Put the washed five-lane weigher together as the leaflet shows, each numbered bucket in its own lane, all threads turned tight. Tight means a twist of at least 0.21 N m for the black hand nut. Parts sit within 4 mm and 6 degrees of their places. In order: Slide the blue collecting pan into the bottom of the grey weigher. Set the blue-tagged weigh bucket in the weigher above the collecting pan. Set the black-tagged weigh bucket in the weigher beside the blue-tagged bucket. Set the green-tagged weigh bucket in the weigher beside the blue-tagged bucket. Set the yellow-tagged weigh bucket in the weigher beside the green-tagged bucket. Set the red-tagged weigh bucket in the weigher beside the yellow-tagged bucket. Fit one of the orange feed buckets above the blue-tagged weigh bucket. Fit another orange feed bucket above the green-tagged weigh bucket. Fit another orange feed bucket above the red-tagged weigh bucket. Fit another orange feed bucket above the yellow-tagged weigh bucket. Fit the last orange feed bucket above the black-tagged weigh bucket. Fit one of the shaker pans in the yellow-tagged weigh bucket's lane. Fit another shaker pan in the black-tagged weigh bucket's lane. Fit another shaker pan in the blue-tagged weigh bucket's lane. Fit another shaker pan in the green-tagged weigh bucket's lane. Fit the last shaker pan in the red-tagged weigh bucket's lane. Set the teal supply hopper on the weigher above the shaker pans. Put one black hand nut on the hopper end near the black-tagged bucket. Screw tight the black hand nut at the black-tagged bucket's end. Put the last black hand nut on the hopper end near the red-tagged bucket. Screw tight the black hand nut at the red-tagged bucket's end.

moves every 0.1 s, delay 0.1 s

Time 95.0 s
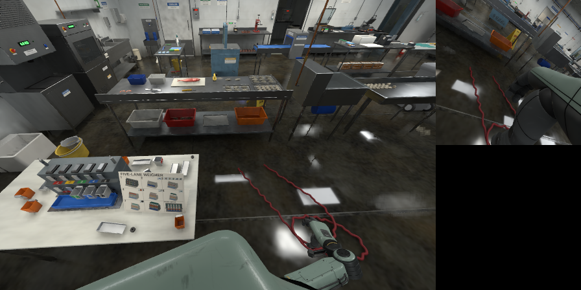C545 R625723306502599510522490597078t519508649i531604650m508605650r487549580e537665240 E569545

B560504559
B558504557
B555504553
B552503550
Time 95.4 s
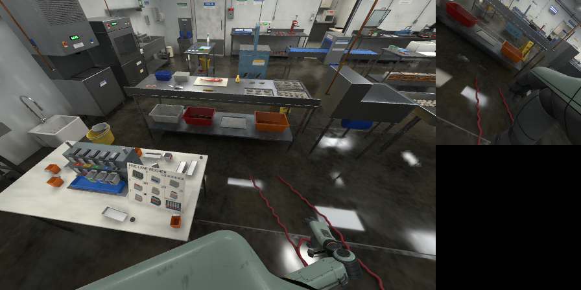C545 R624723306502599510522490597078t519508649i531604650m508605650r487549580e537665240 E569545

B548503546
B544503544
B541503539
B536502533
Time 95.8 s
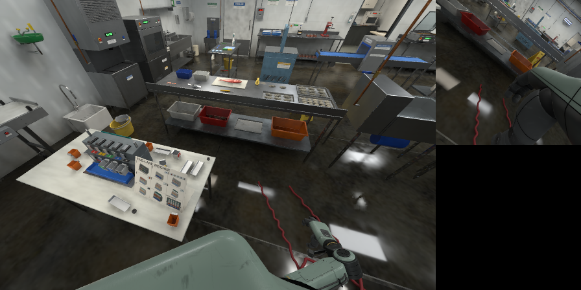C545 R624723306502599510522490597078t519508649i531604650m508605650r487549580e538665241 E569545

B531502527
B527501523
R499499499 B522501517
R500499498 B516501513
